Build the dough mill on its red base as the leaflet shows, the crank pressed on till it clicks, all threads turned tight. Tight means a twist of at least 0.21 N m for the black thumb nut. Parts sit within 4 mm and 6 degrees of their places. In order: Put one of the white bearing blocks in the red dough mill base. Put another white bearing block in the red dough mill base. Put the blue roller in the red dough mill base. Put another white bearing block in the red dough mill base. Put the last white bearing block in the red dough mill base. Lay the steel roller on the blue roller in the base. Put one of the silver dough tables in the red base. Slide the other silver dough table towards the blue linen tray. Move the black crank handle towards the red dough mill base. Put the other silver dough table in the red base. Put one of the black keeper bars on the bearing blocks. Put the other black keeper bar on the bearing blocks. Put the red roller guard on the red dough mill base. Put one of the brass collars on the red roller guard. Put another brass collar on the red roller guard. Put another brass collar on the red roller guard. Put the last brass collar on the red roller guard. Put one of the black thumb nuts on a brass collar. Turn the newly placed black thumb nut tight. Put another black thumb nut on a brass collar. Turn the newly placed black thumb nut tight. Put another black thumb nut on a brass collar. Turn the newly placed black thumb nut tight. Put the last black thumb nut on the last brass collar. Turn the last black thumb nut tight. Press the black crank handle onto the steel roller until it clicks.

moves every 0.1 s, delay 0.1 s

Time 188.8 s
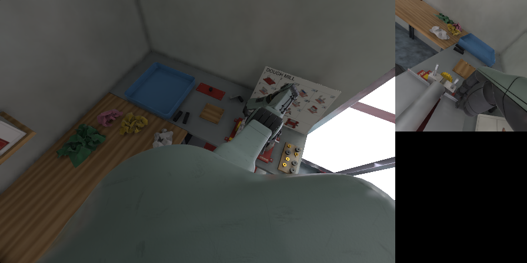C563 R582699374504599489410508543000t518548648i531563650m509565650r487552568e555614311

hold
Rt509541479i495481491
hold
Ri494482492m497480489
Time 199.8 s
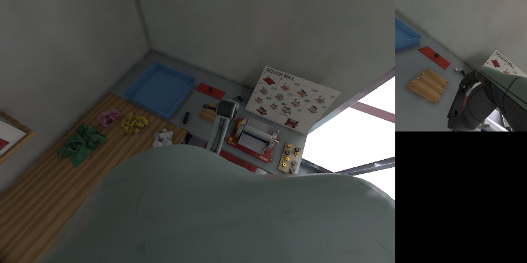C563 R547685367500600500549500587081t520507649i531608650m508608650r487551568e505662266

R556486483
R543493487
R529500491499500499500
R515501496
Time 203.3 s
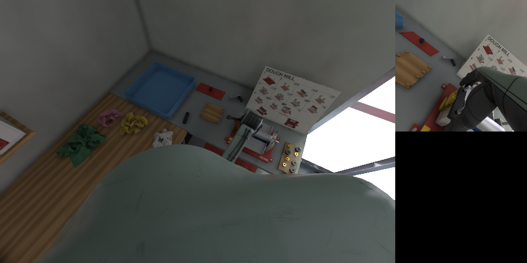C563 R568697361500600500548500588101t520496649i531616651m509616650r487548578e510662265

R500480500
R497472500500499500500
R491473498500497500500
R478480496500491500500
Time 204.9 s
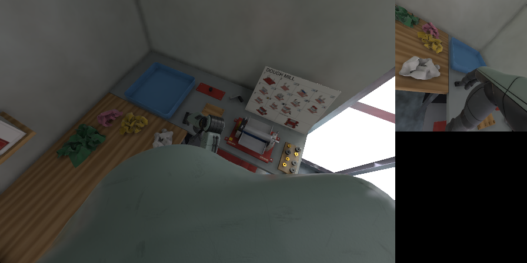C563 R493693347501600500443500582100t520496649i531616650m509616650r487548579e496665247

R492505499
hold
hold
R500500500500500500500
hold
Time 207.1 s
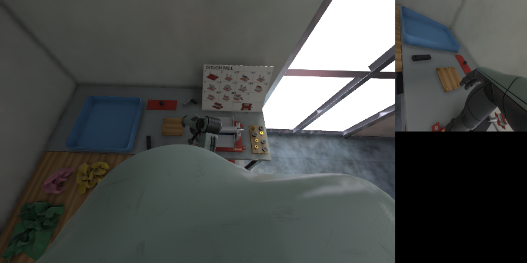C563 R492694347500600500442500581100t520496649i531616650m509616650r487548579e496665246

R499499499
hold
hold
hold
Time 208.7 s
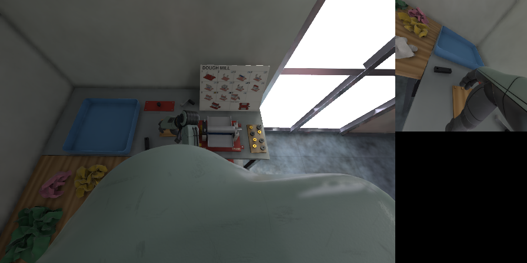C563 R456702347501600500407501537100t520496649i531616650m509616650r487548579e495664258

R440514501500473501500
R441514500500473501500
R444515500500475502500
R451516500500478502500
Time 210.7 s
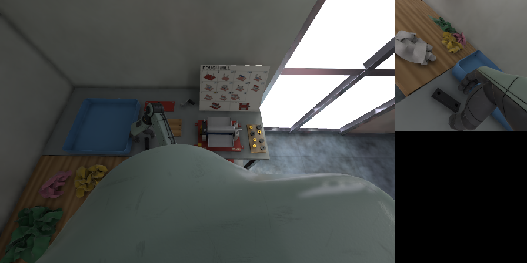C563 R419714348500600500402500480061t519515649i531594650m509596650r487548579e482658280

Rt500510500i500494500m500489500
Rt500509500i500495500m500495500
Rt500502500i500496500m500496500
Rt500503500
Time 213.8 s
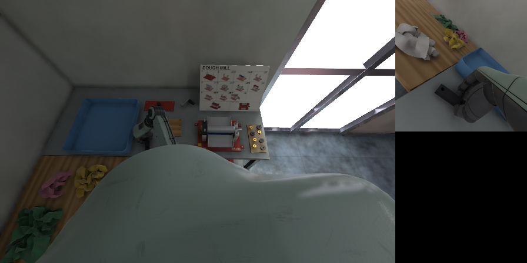C563 R420720347500600500402500480018t520537648i531574650m508574649r487548576e482658280

R506474500501504501500i496479492m499482492r500500497
R518469501500513500500r500500497
R531469500499521499500r500501497
R540470500500527500500
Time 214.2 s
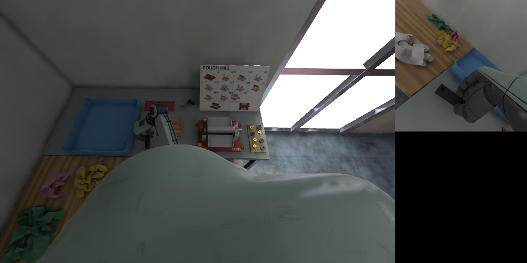C563 R428708347500600500400500498017t520538648i530574650m508574649r487549572e487661273

R549474501500534500500i497478492r500501497
R555478501499539500500
R557480501499540499500r500501497
R558482501500541499500
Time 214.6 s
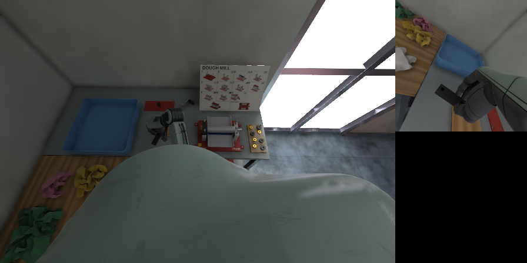C563 R451697348499600500414499552017t520538648i531574650m508574649r487550569e494664255

R559483501500542499500
R559483501499542499500m498481491r499501499
R559483502499541498500
R559483502500541498500
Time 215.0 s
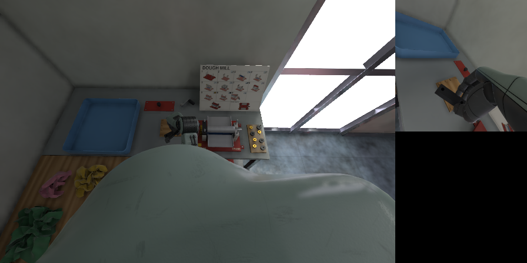C563 R480688348499600500469500595017t519538648i530574650m507574649r486551567e496665243

R560482502500542499500
R560482501499542499500
R559482501499542498500
R559483502500542498500
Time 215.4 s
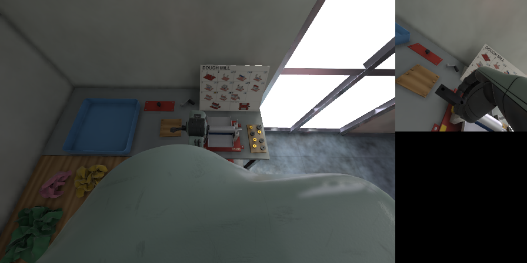C563 R506680348498600500532500595017t519538648i530574650m507574649r486551567e496665243

R560482502500541498500
R560482502499541499500
R559483502499542499500
R559485502499542498500
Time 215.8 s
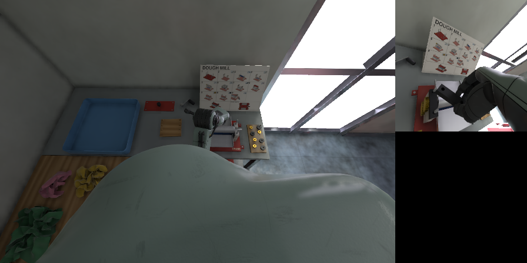C563 R529674349498600501577501564017t519538648i530574650m507574649r486551567e498664255

R560489502499542498500
R557498502499540499500
R549512501499534499500
R536522501499526499500
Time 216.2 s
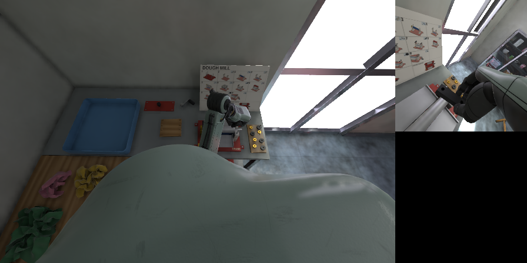C563 R553673349498600501599502511017t519538648i530574650m507574649r486551567e503661271

R520526500499515499500
R508522500500506498500
R502512500
hold
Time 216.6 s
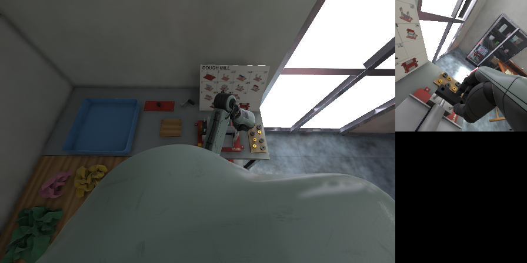C563 R558682349499600501600501497017t519538648i530574650m507574649r486551567e504661271

R500500500500500500500
hold
R501500500500500499500t504538484i497477491
R500501500502499497500
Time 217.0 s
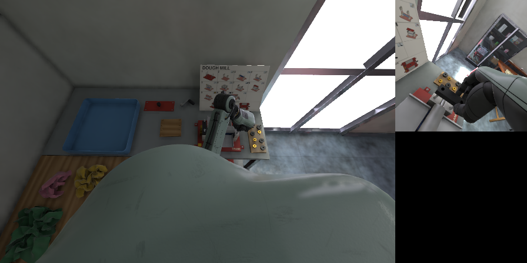C563 R558682349500600501600500498017t519538648i531574650m507574649r486551567e504661271

R499505499503498496500
R500511499
R500516499t505537484i496479491m500482491
R500518500t505536485i496480492
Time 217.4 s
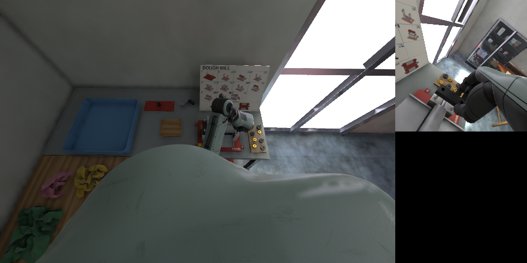C563 R559686349503600504600497499017t518537648i530573650m507574649r486551567e503662267

R500516501
R500507500
Rt505537484i498479492
hold
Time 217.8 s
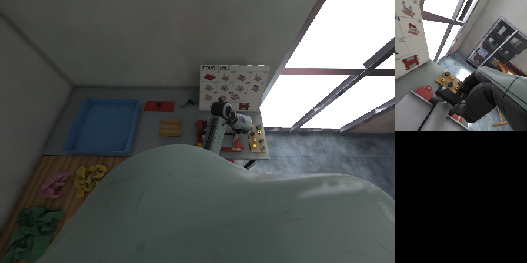C563 R558691349503600503600497499017t518537648i530574650m507574649r486551567e502663265

hold
R500507501
R500514501
R499514499
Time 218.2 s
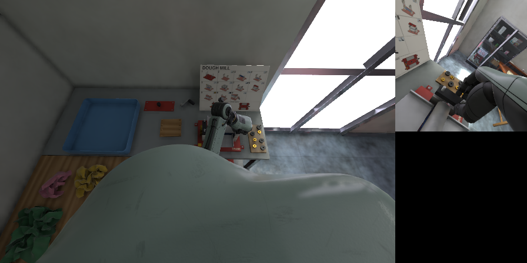C563 R559694349503600503600497499017t519537648i530574650m507574649r486551567e502663265

R499510499
R499506500
hold
hold
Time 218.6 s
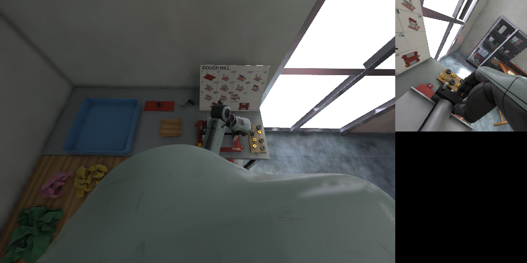C563 R558696349503600503600497499018t519537648i531574650m508574649r486551567e502663264

Rt502519494i499489496m500491496
Rt500499500i500499500m500499500
Ri500501500m500501500
hold
Rt500500499i500501500m500501500
R500501500
Rt500496500i499505500m500505500r500500501
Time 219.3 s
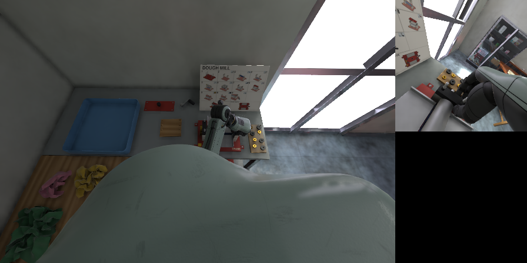C563 R558696349503600503600497499023t519535648i531576650m507576650r486551567e502663264

Rt500492501i500509499m500510500r500498506
Rt500491501i500509499m500510500r501497508
Rt501495501m501505500r501497508
Ri500502500r500499506
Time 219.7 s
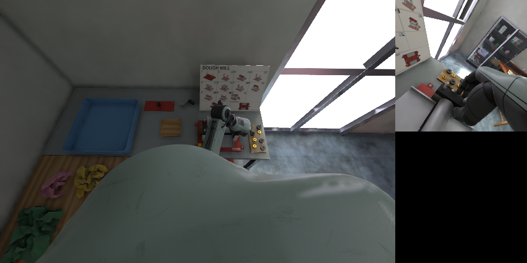C563 R558697349503600503600497499040t519527648i530585650m508586650r486549574e502663264

Rr500500504
hold
hold
R500492500r500500501
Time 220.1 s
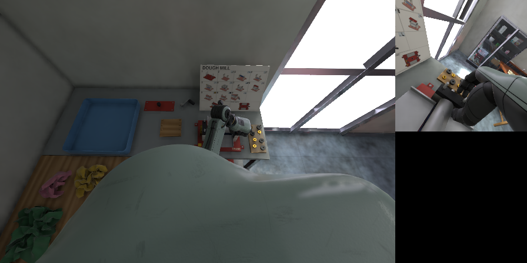C563 R558696349503600503600497499041t520526649i530586650m508586650r487548579e502663264

R499479500
R492467504500497500500
R481460510499493500500
R467465518499488500500
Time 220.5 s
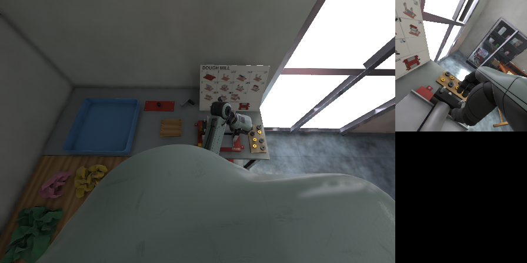C563 R556686350503600504600497503041t520526649i530586650m508586650r487548580e502662268

R452479526499483501500
R443493531499480501500
R440505532499479501500
R439512532500479501500
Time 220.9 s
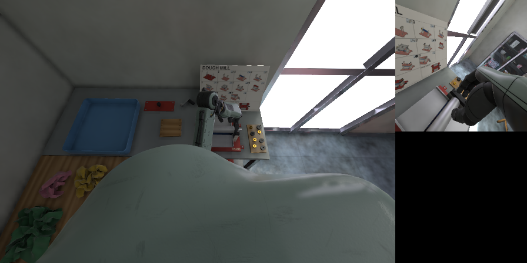C563 R535678362503600503596497528041t520526649i530586650m508586650r487548580e498661272

R440515532500479501500
R440516532500478501500
R440516532500478502500
R440516532500479502500
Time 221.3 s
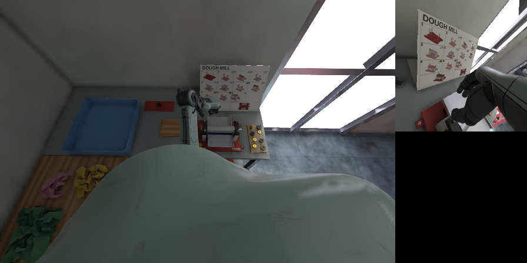C563 R505685378501600502580498561041t520526649i530586650m508586650r487548580e492660275

R440516532500479501500
R439516532500478501500
R439515532500478502500
R439515532500478502500
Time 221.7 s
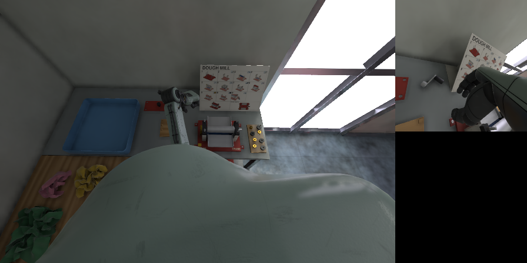C563 R482691390500600501559499580041t520526649i530586650m508586650r487548580e486657284

R440516532500479501500
R441516531500479501500
R442517530501479501500
R446517528501481501500
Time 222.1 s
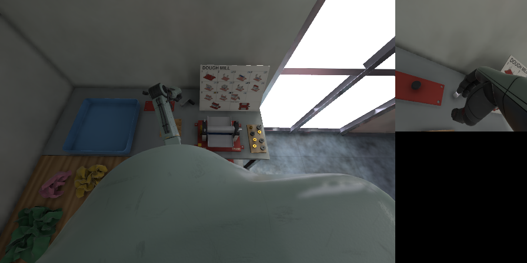C563 R453699406500600499527501596041t520526649i530586650m508586650r487548580e478650295

R453518524501484501500
R459518521501486501500
R469519516501489502500
R480520511501492501500
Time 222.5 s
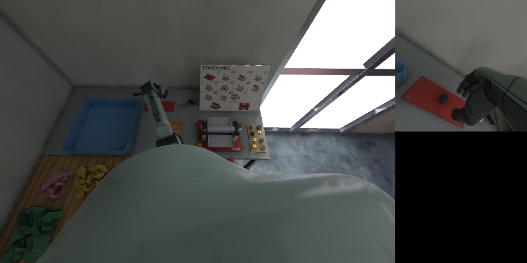C563 R436706415501600499507501600041t520526649i530586650m508586650r487548580e471641306

R490515505
R496505502
hold
R500500499500500501500
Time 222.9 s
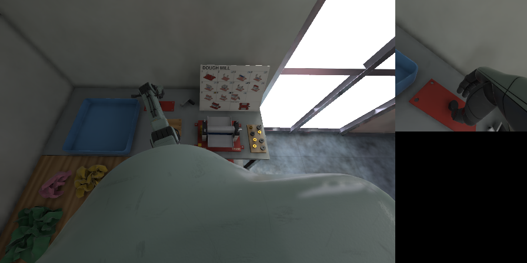C563 R432711417500600500503500600041t520526649i530586650m508586650r487548580e469638309

hold
hold
R500502500
R500505499500499500500
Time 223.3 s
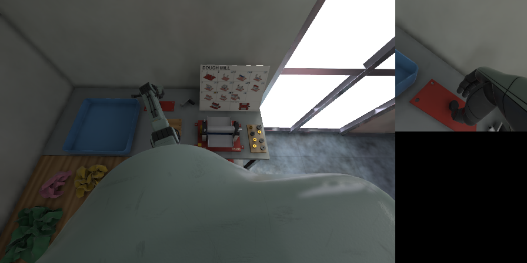C563 R432711417500600499503501600041t520526649i530586650m508586650r487548580e469638309

R500510498
R500515499
R500515500
R500512500
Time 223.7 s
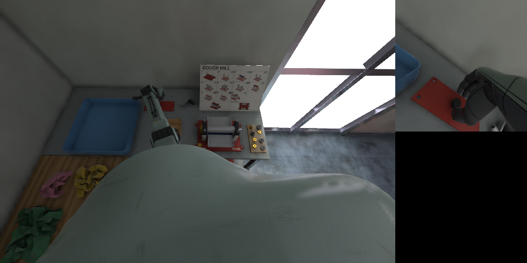C563 R432716416500600499502501600041t520526649i530586650m508586650r487548580e469637310

hold
hold
R500500500
hold
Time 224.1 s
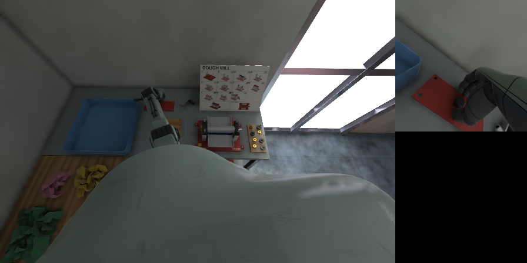C563 R432718416500600499502501600041t520526649i530586650m508586650r487548580e469637310

hold
R500500500
hold
Rt500504500i500498500m500497500
Rt500508500i500494500m500493500
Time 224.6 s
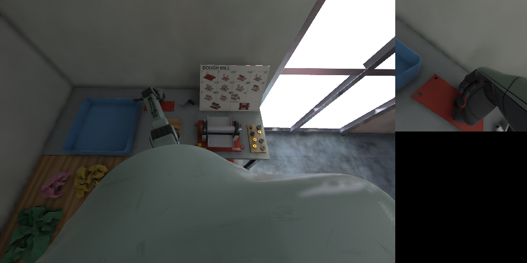C563 R432718416500600499502501600039t520527649i530586650m508585650r487548580e469637310

Rt500510500i500491500m500491500
Rt500511500i500490500m500490500
Rt500499499i500490500m500495500
Rt500497499i500496500m500499500
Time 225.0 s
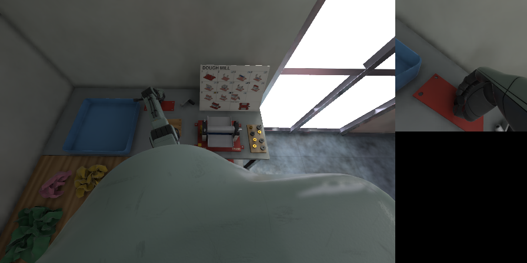C563 R432718416500600499502501600022t520534649i531574650m508576650r487548580e469637310

Rt501510497m499496498r500500499
Rt502528492i499494497m499490496r500500497
Rt502529492i498490496m499489496r500500496
Rt502527491i498487495m499487495r500500496
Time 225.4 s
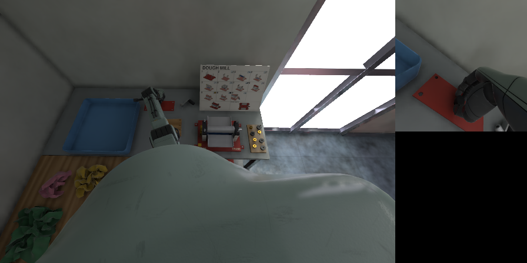C563 R432718416500600499502501600018t520538648i531575650m508575650r487548577e469637310

R501493500t503528490i498485495m499485494r500500496
R503481499t503529489m500485493r500500497
R509472495t503531488i497484494m500484492r500501497
R518471490t504535485i497483493m500482491r500501497
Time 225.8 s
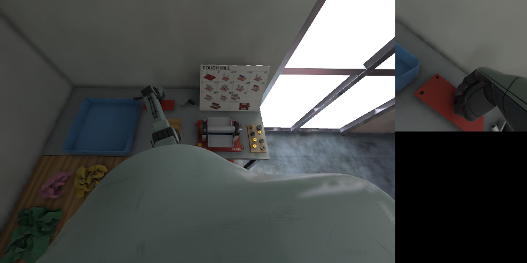C563 R434712415500600500502500600017t520539648i531574649m508575650r487549573e471641306

R524473486t504539482i496481492m499480490r500501497
R527474485r500501497
R532476482
R538477479t504538483r500501498
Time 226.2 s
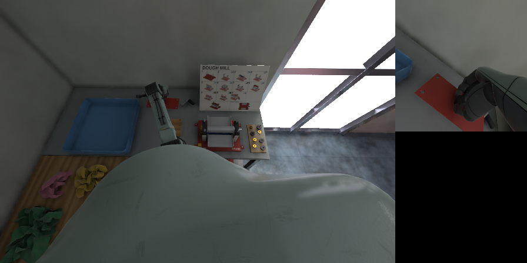C563 R446700408499600500502500600016t520539648i530575649m506574649r486550569e478649297

R544476475
R551475471
R554476469
R555476469
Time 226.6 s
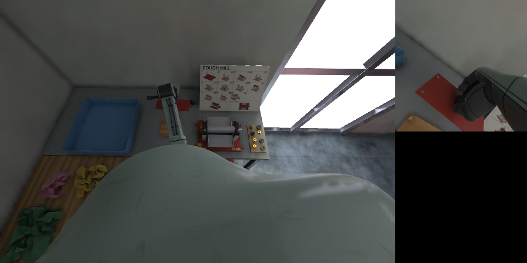C563 R467690396499600500502500600016t520539648i530575649m506574649r486551568e488657284

R555476469
R555476469
R555476469
R556476469
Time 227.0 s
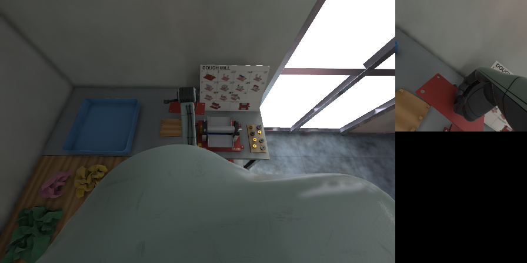C563 R494678380499600500502500600016t520539648i530575649m506574649r486551568e496661274

R556477469499501499500
R556477469
R556481469
R557487468
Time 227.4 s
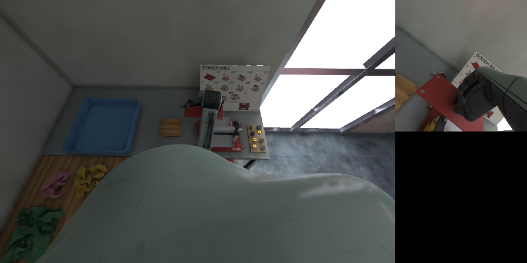C563 R515670368500600500502500600016t520539648i530575649m506574649r486551568e502662269

R551499471
R542514476t502538483r500501500
R528524484
R514525492
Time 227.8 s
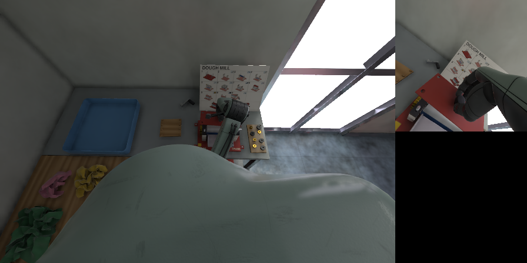C563 R533675358499600500502500600016t519539648i530574649m506574649r486551568e504663262

R505518497
R501507499
R500501500
hold
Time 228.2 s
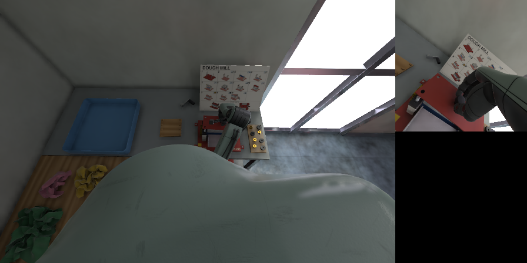C563 R535680357500600499502501600016t519539648i530574649m506574649r486552568e504663260

hold
R500500498501498500500
R499501496502494501500
R499507496501494502500
R500516498500497501500
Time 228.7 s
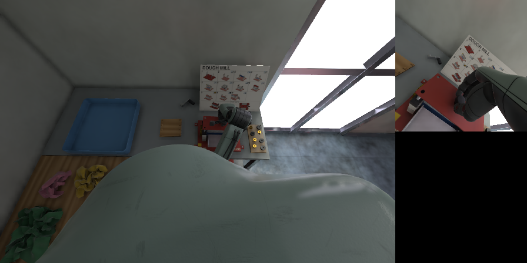C563 R534681356499600501497499600016t519539648i530574649m506574649r486552568e503664258

R500520500
R500518500
R500512500
hold
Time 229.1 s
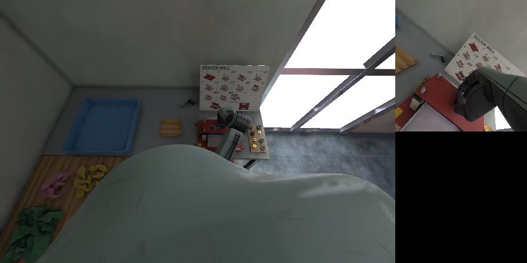C563 R534689355498600501495499600016t519539648i530574649m506574649r486552568e502664256

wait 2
Rt501527489i498486495m500485493
Rt500508498i500496499m500496498
Rt500499500i500501500m500501500
R500501499
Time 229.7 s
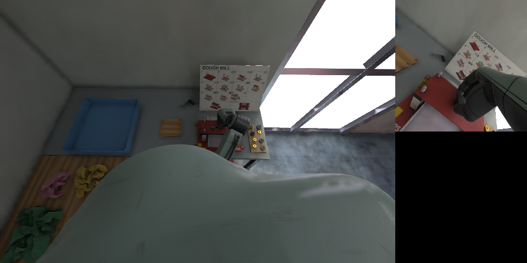C563 R535689356499600501495499600018t519538648i530575649m506575649r486552568e502664256

Ri499501500
Rt500499500m500501500
Rt500497500i500503500m500503500
R500500500t500491500i500508500m501507500r500498504
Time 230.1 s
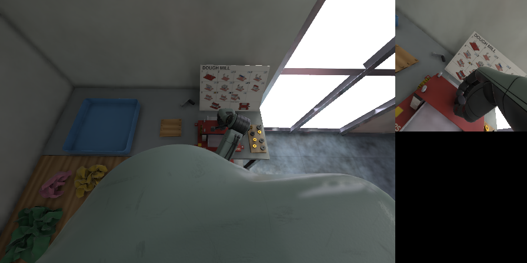C563 R535689355499600501495499600025t519535648i530579650m506579650r486552568e502664256

Rt500490500i501512500m502510500r500499506
Rt500493500i501507500m502506500r500499506
Ri500501500m501502500r500499506
Rm500499500r500499505
